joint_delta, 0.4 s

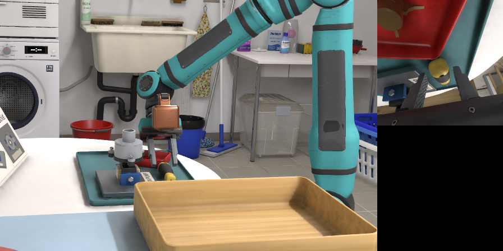R joints 32 0 129 34 77 -137, 485 -124 753, 1 64 -77, -100 2 0, 46. Camera 874 1430 1217, -27 -94 -22, -96 27 5

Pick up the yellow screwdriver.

R486504517511476496500
